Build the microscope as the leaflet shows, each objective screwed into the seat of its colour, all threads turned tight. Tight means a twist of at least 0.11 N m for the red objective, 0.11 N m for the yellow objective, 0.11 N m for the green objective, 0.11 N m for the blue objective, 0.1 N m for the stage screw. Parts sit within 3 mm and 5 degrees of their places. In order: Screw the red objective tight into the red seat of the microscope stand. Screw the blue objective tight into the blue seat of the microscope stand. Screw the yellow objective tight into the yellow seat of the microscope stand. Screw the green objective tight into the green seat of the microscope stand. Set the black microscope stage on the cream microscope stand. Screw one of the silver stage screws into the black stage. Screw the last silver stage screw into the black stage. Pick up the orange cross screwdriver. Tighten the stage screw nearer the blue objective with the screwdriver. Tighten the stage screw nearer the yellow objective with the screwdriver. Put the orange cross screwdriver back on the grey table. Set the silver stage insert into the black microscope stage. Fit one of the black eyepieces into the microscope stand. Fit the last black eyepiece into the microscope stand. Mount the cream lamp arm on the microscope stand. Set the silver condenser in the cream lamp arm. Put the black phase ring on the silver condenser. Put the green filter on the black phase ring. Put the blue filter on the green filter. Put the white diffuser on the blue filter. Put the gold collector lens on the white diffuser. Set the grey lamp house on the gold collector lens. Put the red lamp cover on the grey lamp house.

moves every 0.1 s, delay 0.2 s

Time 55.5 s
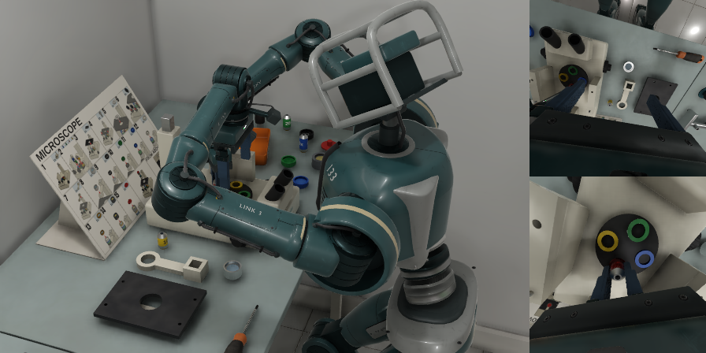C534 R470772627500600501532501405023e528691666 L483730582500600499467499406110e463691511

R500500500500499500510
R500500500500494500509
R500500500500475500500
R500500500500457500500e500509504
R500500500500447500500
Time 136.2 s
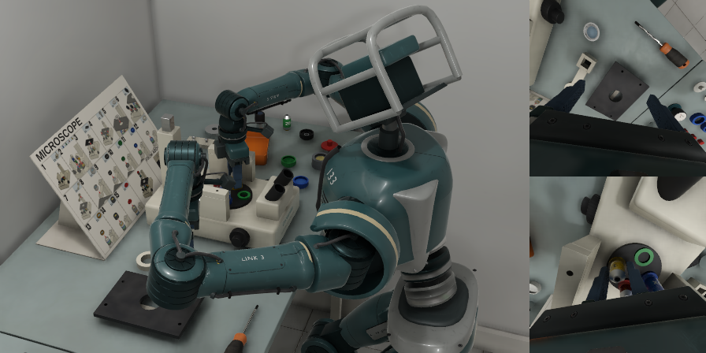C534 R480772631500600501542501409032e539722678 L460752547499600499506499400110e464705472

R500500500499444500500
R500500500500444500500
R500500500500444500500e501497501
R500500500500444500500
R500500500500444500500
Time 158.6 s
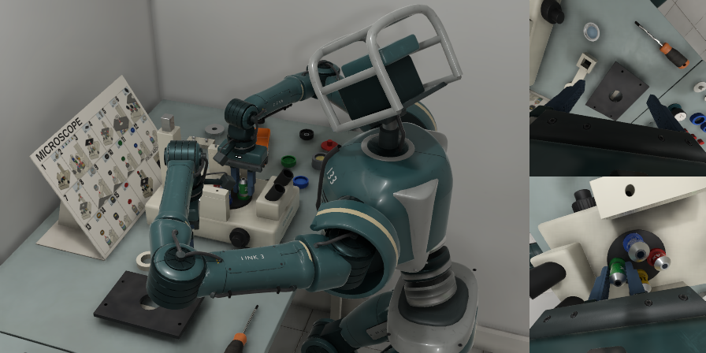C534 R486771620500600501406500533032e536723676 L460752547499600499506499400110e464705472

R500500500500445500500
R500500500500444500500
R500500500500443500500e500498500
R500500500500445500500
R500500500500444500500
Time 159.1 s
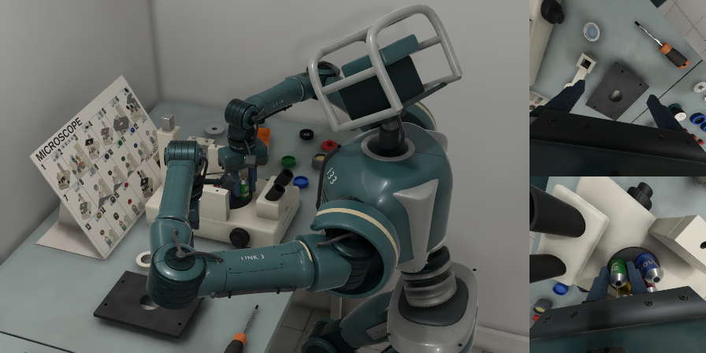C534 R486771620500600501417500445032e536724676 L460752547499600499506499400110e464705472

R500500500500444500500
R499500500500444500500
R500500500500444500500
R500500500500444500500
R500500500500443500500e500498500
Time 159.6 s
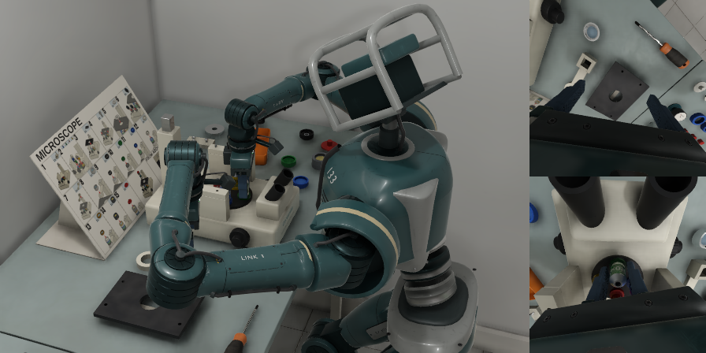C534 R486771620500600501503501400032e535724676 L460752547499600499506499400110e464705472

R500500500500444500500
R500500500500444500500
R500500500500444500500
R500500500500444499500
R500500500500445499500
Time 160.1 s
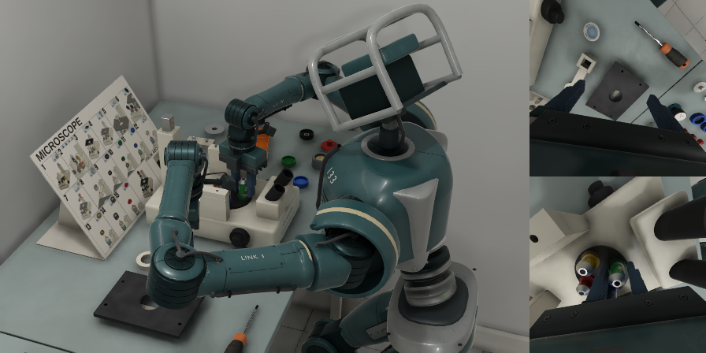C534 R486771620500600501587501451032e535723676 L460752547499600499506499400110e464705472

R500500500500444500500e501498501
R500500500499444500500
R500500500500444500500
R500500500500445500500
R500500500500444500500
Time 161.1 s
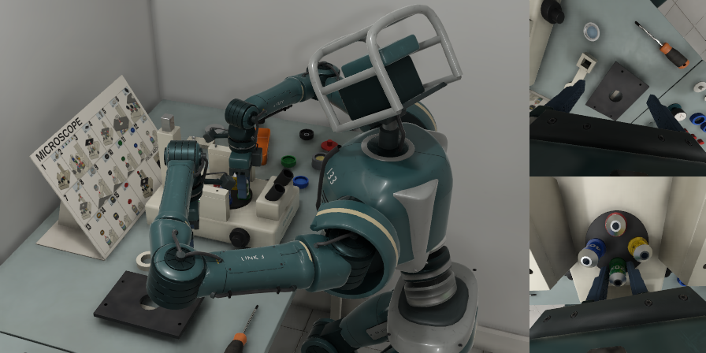C534 R486771620500600501504499600032e536724676 L460752547499600499506499400110e464705472

R500500500500467500500
R500500500500488500500
R500500500500498500500
hold
R500500500500501500468
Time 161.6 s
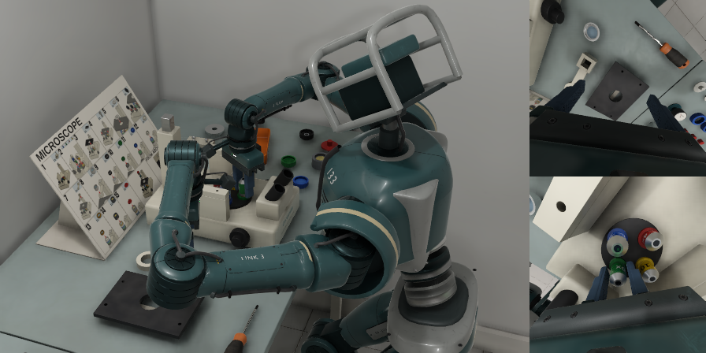C534 R486771620500600501438499578032e535724676 L460752547499600499506499400110e464705472

hold
R500500500500506500500
R500500500500524500500
R500500500500544500500e500498500
R500500500500554500500
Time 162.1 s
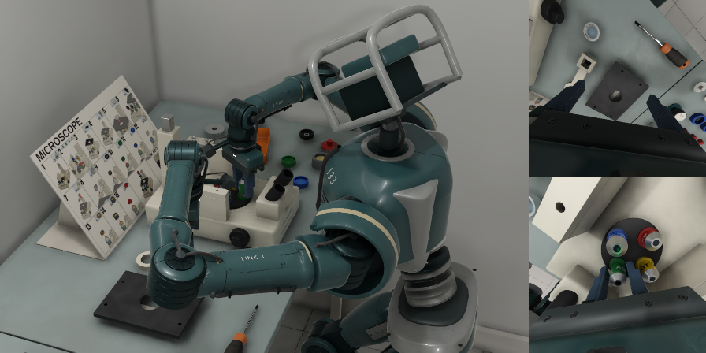C534 R486771620500600501441499581032e535724676 L460752547499600499506499400110e464705472

R500500500500555500500
R500500500500556500500
R500500500500556500500
R500500500500557500500e501497501
R500500500500556500500
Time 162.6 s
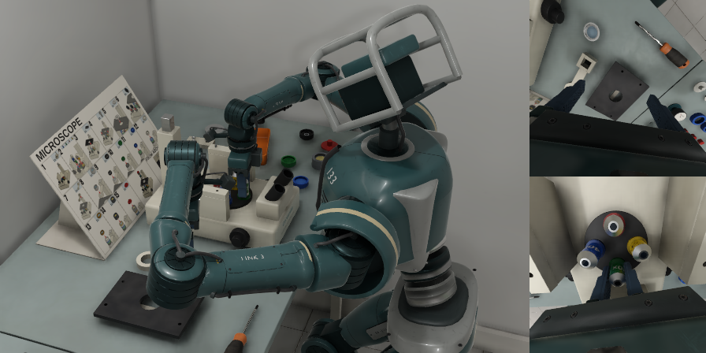C534 R486771620500600501527499596023e535724676 L460752547499600499506499400110e464705472

R500500500501557500500
R500500500501556500500
R500500500500556500500
R501500500500556500500
R501500500501556500500
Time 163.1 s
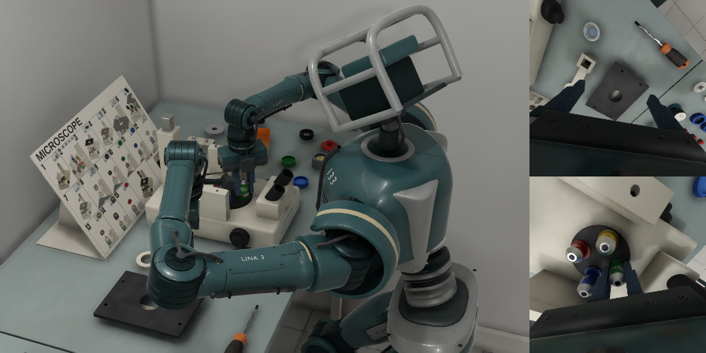C534 R486771620500600501597500526023e535723676 L460752547499600499506499400110e464705472

R501500500501556500500e499496500
R501500500500556500500
R501500500500556500500
R501500500500556500500
R501500500500556500500
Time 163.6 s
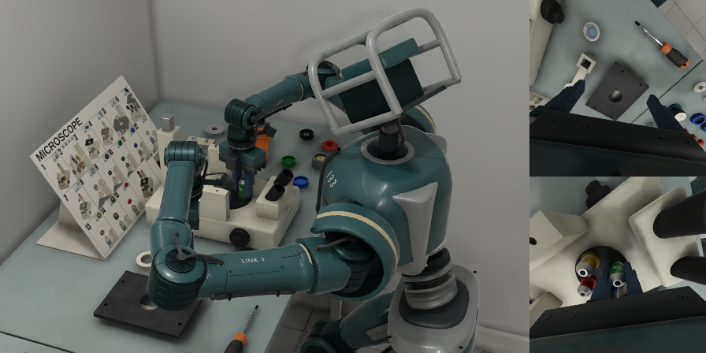C534 R486771620500600501573501432023e536723676 L460752547499600499506499400110e465706472

R501500500500556500500
R501500500500555500500
R501500500500556499500
R501500500500557499500
R501500499500557500500
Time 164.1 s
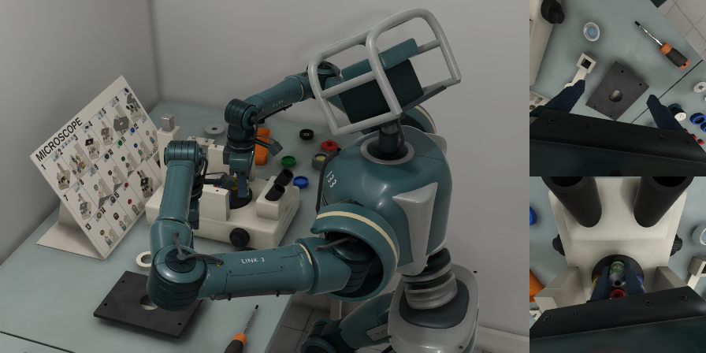C534 R486771621500600501480501402023e536723676 L460752547499600499506499400110e465706472

R501500499500555500500
R501500499500555500500e500496500
R501500499500556500500
R501500499500556500500
R501500499500553500500
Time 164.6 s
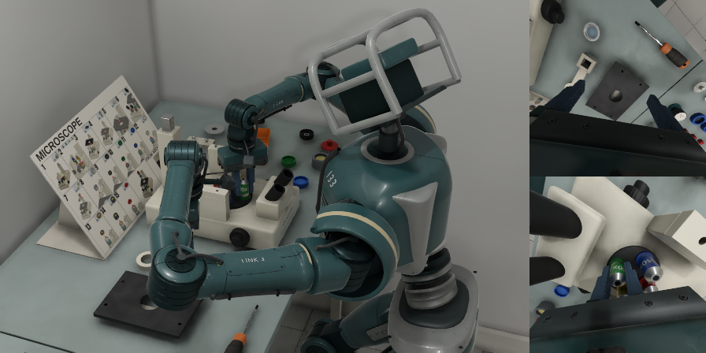C534 R486771621500600501406500467023e536723676 L460752547499600499506499400110e464706472

R501500499500534500500
hold
hold
hold
R501500499500499500510
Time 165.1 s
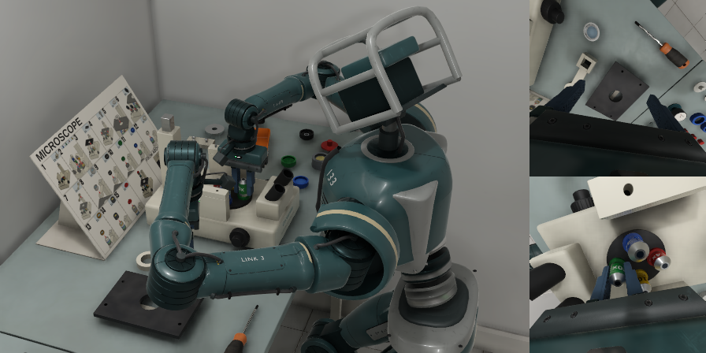C534 R486771621500600501407499536023e536723676 L460752547499600499506499400110e464706472

R501500499500494500509
R500500500500475500500
R499500500500456500500
R500500500500446500500
R500500500500444500500
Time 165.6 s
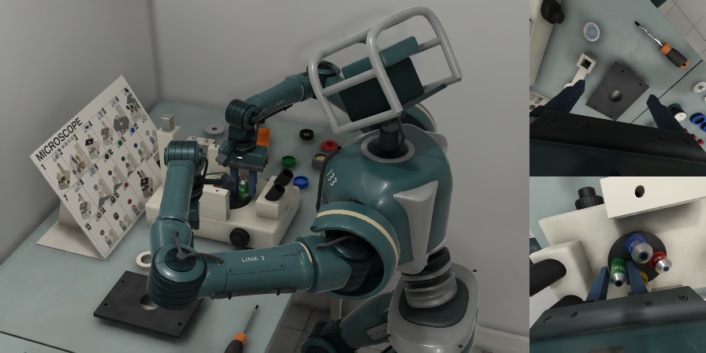C534 R486771620500600501402500522032e536723676 L460752547499600499506499400110e464706472

R500500500500444500500e500497500
R500500500500444500500
R500500500500444500500
R500500500500444500500
R500500500500444500500
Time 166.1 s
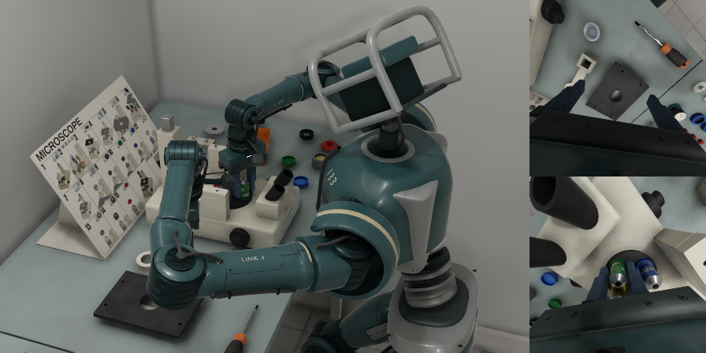C534 R486771620500600501430500429032e536723676 L460752547499600499506499400110e464706472

R500500500500444500500
R500500500500444500500e501497501
R500500500500444500500
R500500500500445500500
R500500500500444500500
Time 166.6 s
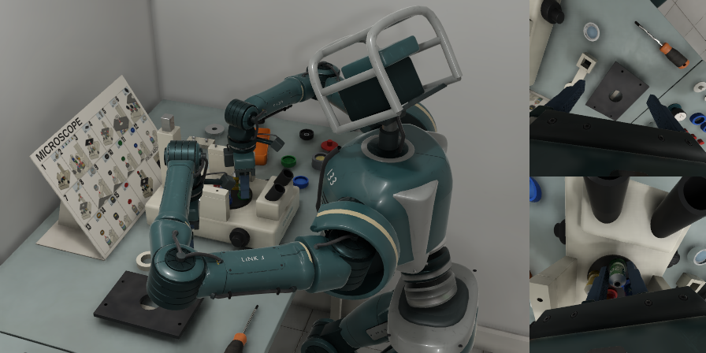C534 R486771620500600501524501403032e535723676 L460752547499600499506499400110e464705472

R500500500500444500500
R500500500500444500500
R500500500500444500500
R500500500500444500500e500497500
R500500500500443499500
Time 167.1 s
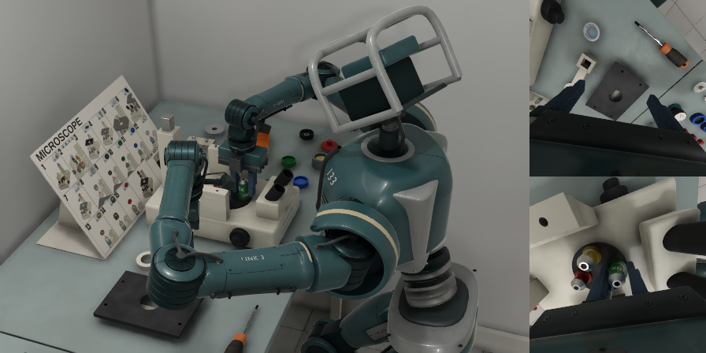C534 R486771620500600501595501469032e536724676 L460752547499600499506499400110e464705472

R500500500500444499500
R500500500500444500500
R500500500500444500500
R500500500500443500500
R500500500500444500500
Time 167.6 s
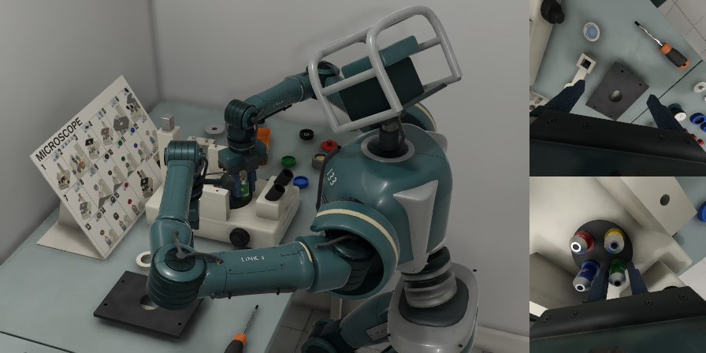C534 R486771620500600501576499565032e535723676 L460752547499600499506499400110e464706472

R500500500500444500500e500497500
R500500500500444500500
R500500500500444499500
R500500500500448499500
R500500500500466500500
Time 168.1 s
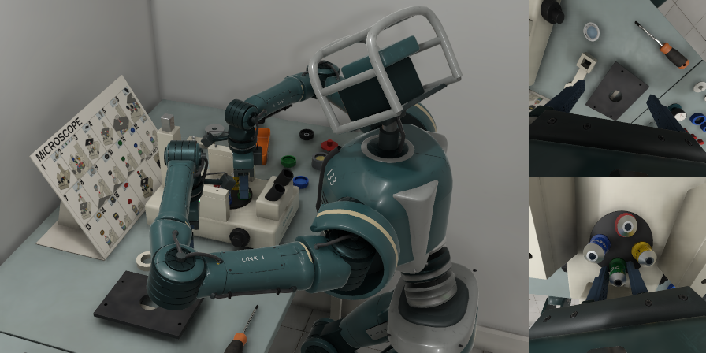C534 R486771620500600501483499599032e535723676 L460752547499600499506499400110e464706472

R500500500500487500500
R500500500500498500500
hold
R500500500500500500468
R500500500500501500500
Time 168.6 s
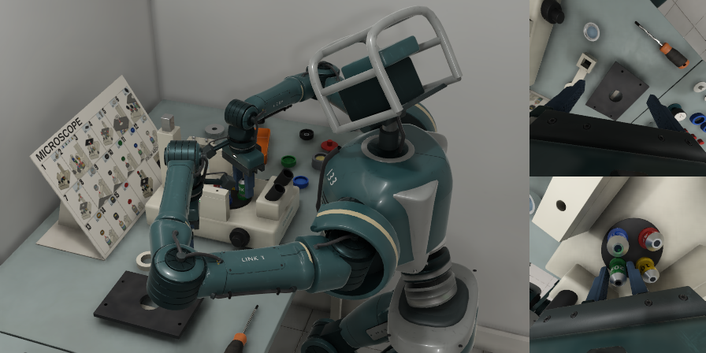C534 R486771620500600501438499578032e535724676 L460752547499600499506499400110e464706472

R500500500500506500500
R500500499500525500500
R500500499500544500500
R500500499500554500500e501499501
R500500500500556500500
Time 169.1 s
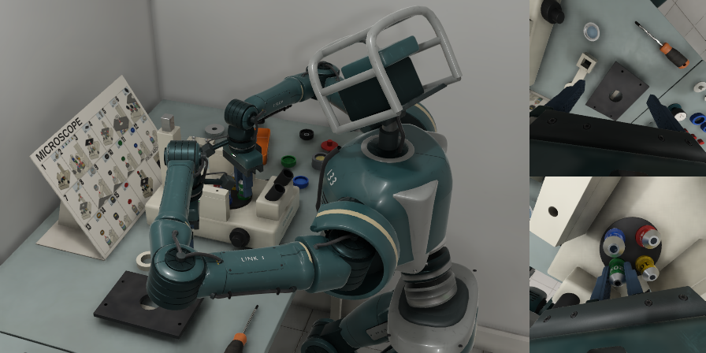C534 R486771621500600501451499587024e535724676 L460752547499600499506499400110e464706472

R500500500500556500500
R500500500500556500500
R500500500500556500500e501498501
R500500500500556500500
R500500500501556500500
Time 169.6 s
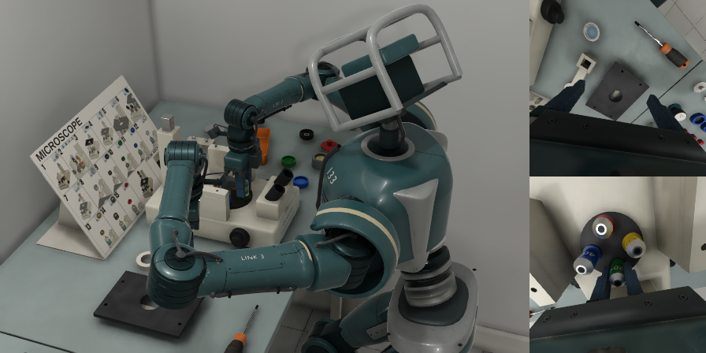C534 R486771620500600501546499589023e535724676 L460752547499600499506499400110e464705472

R500500500501556500500
R500500500501557500500
R501500500501556500500
R501500500501556500500e500498500
R501500500501556500500
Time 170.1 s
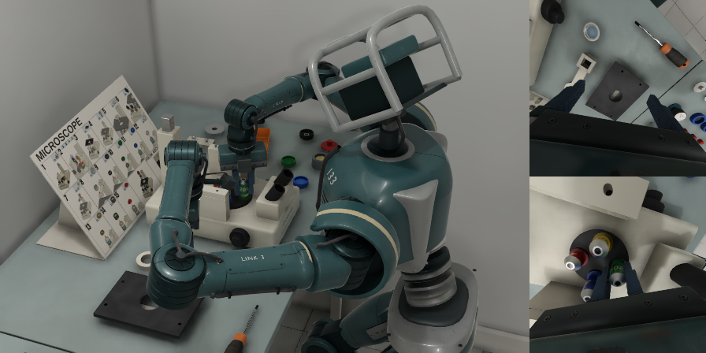C534 R486771620500600501600500506023e535724676 L460752547499600499506499400110e464705472

R501500500501556500500
R501500500500557500500
R501500500500556500500e500499500
R501500500501556500500
R501500500500556500500
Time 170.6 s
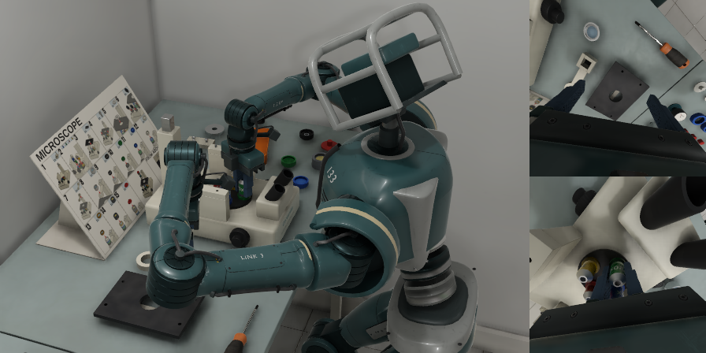C534 R486771620500600501557501418023e536724676 L460752547499600499506499400110e464705472

R501500500500556500500
R501500500500556499500e499497500
R501500500500556499500
R501500500500556500500
R501500499500556500500
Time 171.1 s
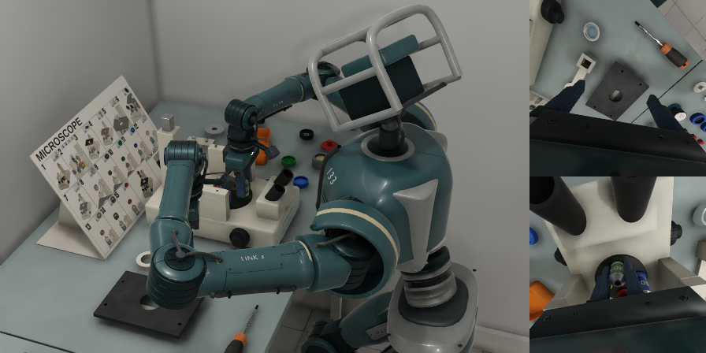C534 R486771621500600501460501408023e536723676 L460752547499600499506499400110e464706472

R501500499500556499500
R501500499500556500500
R501500499500557500500
R501500499500553500500
R501500499500533500500
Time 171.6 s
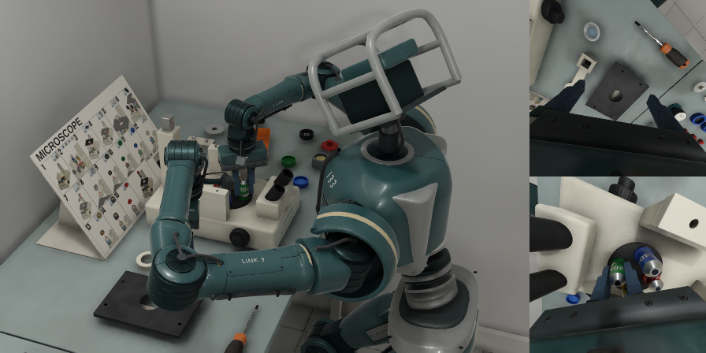C534 R486771621500600501401500486023e536723676 L460752547499600499506499400110e465706472

hold
hold
hold
R500500500500500500500
hold
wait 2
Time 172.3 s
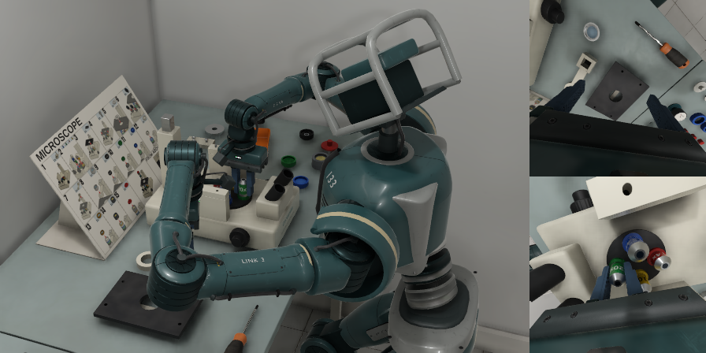C534 R486771621500600501407499537023e536724676 L460752547499600499506499400110e465706472

R500500500500498500510
R501500499500493500509
R501500499500475500500
R500500500500456500500
R499500500500447500500
R500500500500445500500
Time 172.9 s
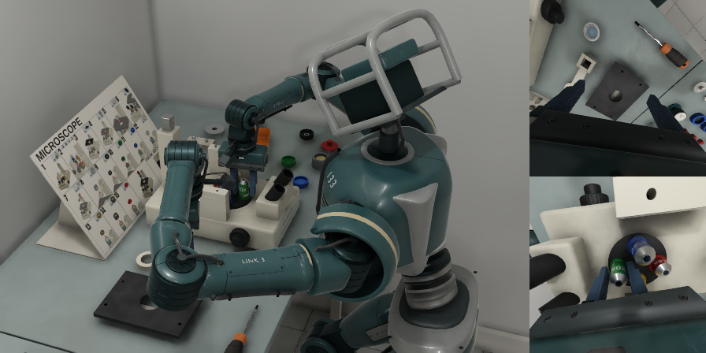C534 R486771620500600501401500512032e536724676 L460752547499600499506499400110e465706472

R500500500500444500500
R500500500500443500500e500498500
R500500500500444500500
R500500500500444500500
R500500500500444500500
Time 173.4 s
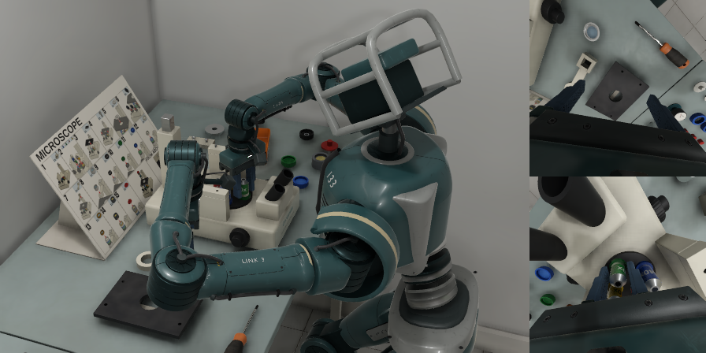C534 R486771620500600501437501422032e535724676 L460752547499600499506499400110e465706472

R500500500500443500500
R500500500500444500500
R500500500500444500500e501498501
R500500500500444500500
R500500500500444500500
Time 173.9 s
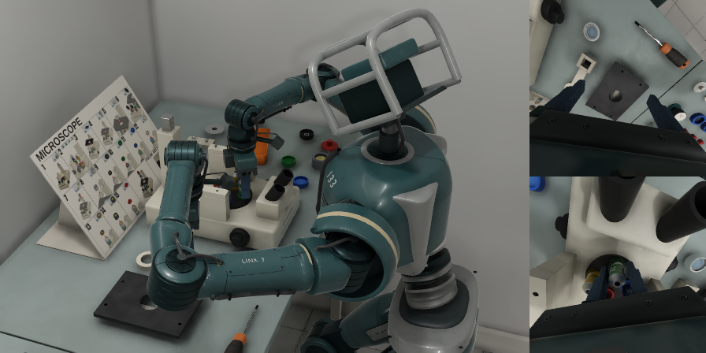C534 R486771620500600501534501406032e535725676 L460752547499600499506499400110e465706472

R500500500500444500500
R500500500500444500500
R500500500500445500500
R500500500500445500500e500498500
R500500500500443500500
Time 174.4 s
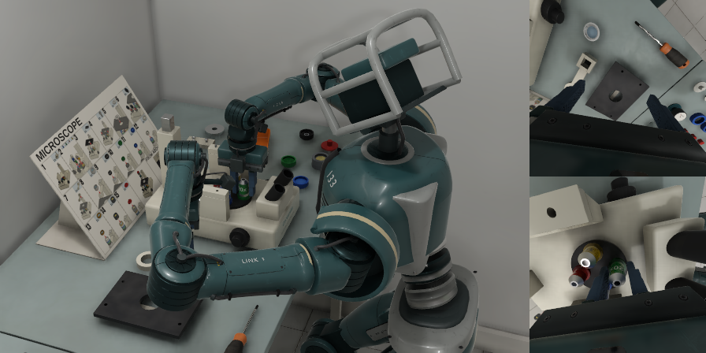C534 R486771620500600501598500479032e535725676 L460752547499600499506499400110e465706472

R500500500500443500500
R500500500500444499500
R500500500500444499500
R500500500500444500500
R500500500500444500500e502497502
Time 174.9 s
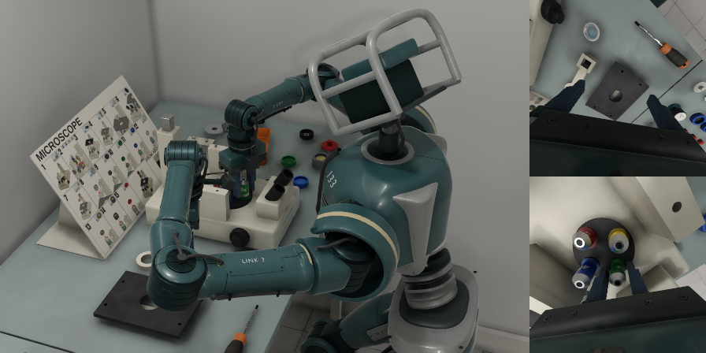C534 R486771620500600501568499573032e535725676 L460752547499600499506499400110e465706472

R500500500500444500500
R500500500500444500500
R500501500500444500500
R500500500500448500500
R500500500500468500500
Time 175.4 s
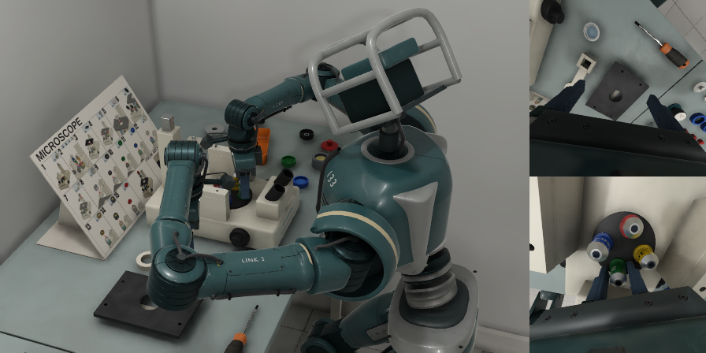C534 R486771620500600501473499596032e535724676 L460752547499600499506499400110e464706472

R500500500500487500500
hold
hold
R500500500500502500468
R500500500500506500500
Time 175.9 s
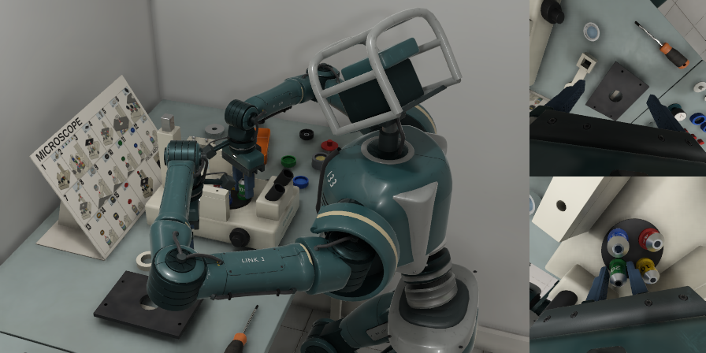C534 R486772620500600501438499578032e535725676 L460752547499600499506499400110e464706472

R500500500500524500500
R501500500500544500500
R501500500500554500500e500497500
R501500500500555500500
R501500500500556500500
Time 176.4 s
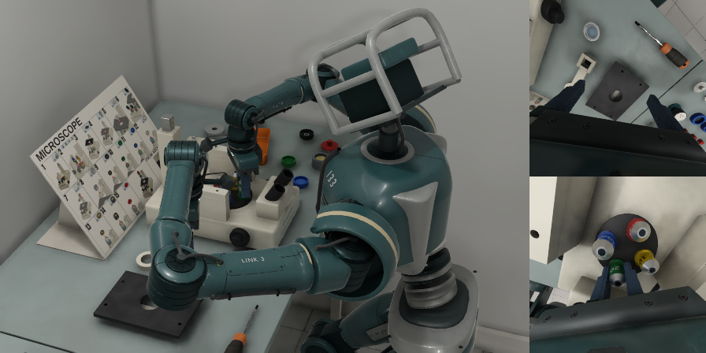C534 R486772620500600501477499597023e535725676 L460752547499600499506499400110e464706472

R501500500500556500500
R501500500500557500500
R501500500500556500500
R501500500500556500500
R501500500500556500500e499497499
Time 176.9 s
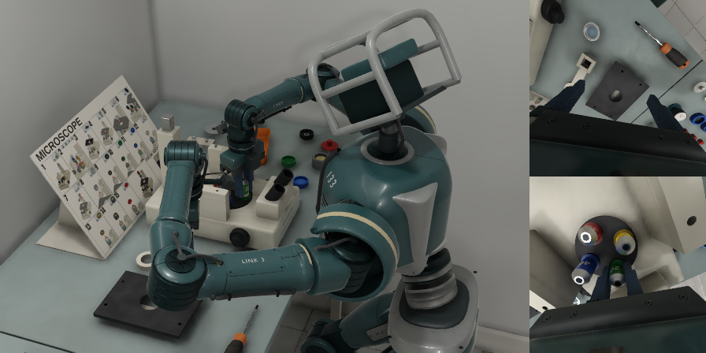C534 R486772621500600501571499570023e535725676 L460752547499600499506499400110e465706472

R501500500500556500500
R501500500500557500500
R501500500500557500500
R501500500500556500500
R501500500500556500500
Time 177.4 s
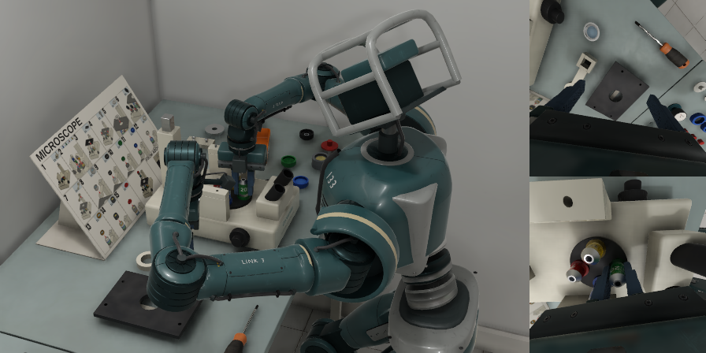C534 R486772621500600501597500476023e535724676 L460752547499600499506499400110e465707472

R501500500500556500500
R501500500500556500500e500496500
R501500500501556500500
R501500500500557500500
R501500500500556500500
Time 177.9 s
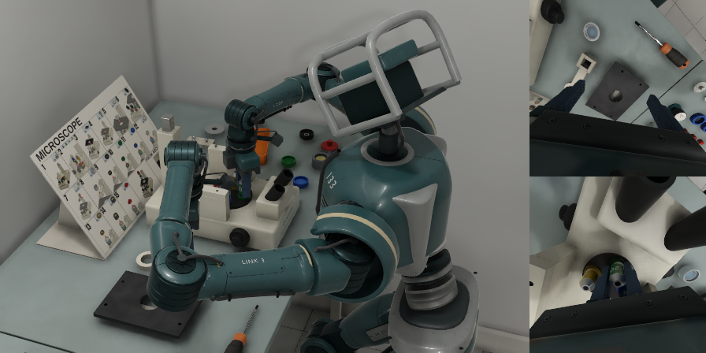C534 R486772621500600501530501405023e536724676 L460752547499600499506499400110e465707472

R501500500500556500500
R501500500500556500500
R501500500500556499500
R501500500500556500500
R501500500500557500500
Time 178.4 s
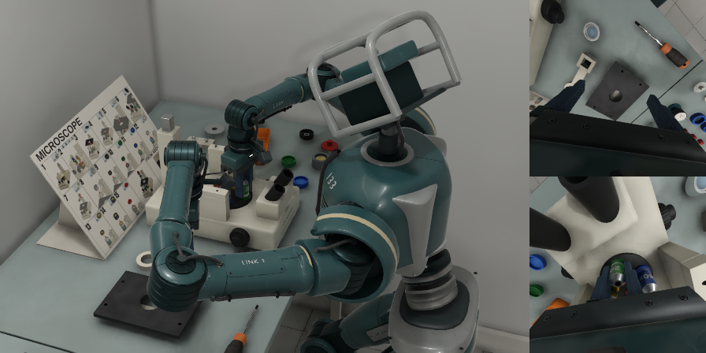C534 R486772621500600501434500425023e536724676 L460752547499600499506499400110e465707472

R501500500500556499500
R501500500500556500500e499496499
R501500500500552500500
R501500500500533500500
R501500500500513500500
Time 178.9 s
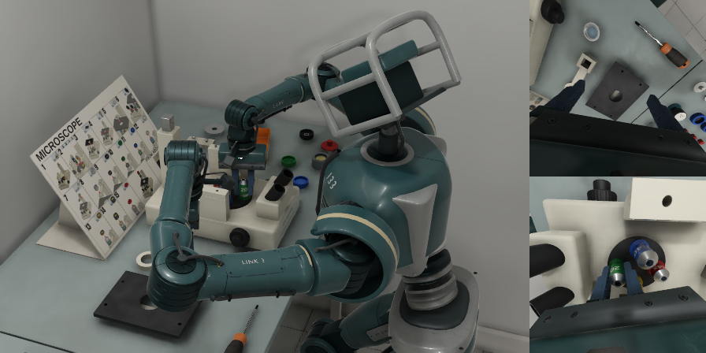C534 R486772621500600501401499516023e535724676 L460752547499600499506499400110e465707472

hold
hold
R501500500500498500510
R501500500500494500509
R500499500500477500500
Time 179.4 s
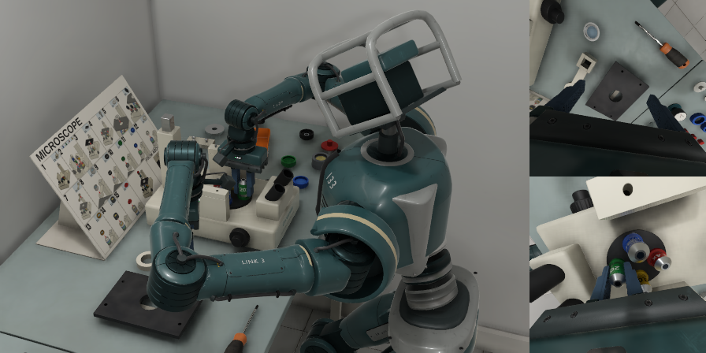C534 R486772621500600501407499536024e536724676 L460752547499600499506499400110e465707472

R500500500500459500500
R500500500500449500500
R500500500500447500500
R499500500500447500500
R499500500500448500500e500498500
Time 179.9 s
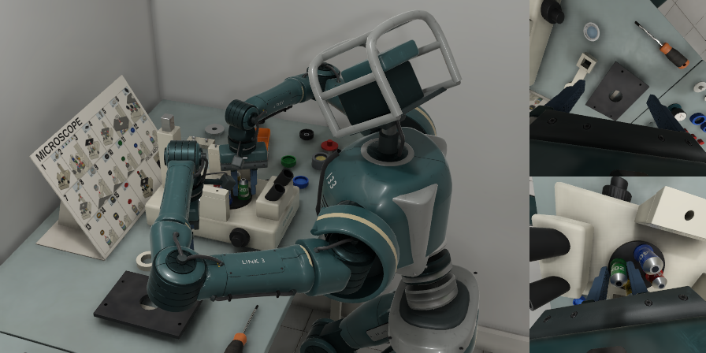C534 R486772621500600501403500477032e536724676 L460752547499600499506499400110e465707472

R500500500500447500500
R500500500500448500500
R500501500500448500500
R500500500500448500500
R501500500500447500500
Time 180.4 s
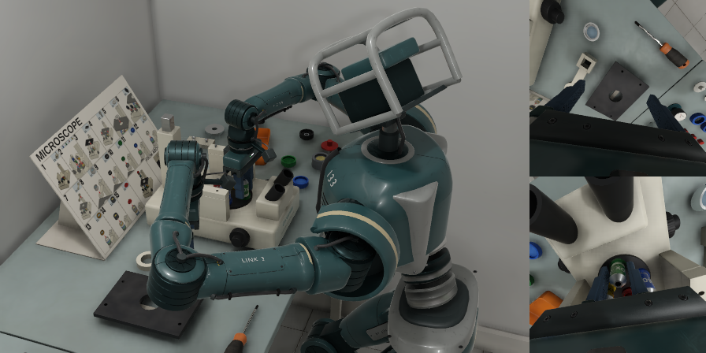C534 R486772620500600501463501407032e535724676 L460752547499600499506499400110e464706472

R500500500500447500500
R500500500500447500500e501497501
R500499500500448500500
R500499500500447500500
R500500500500448500500
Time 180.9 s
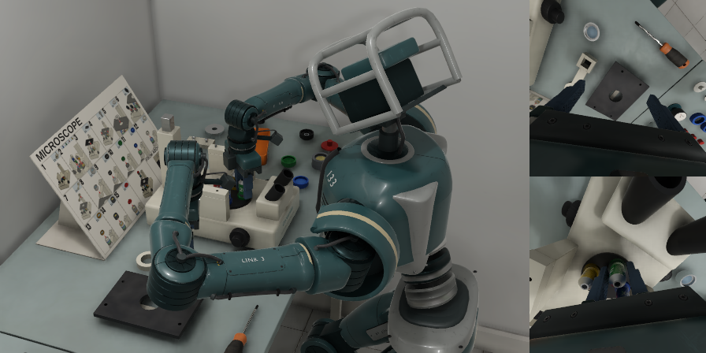C534 R486772620500600501555501416032e535725676 L460752547499600499506499400110e465706472

R500501500500448500500
R500500500500451500500
R500500500500468500500
hold
hold
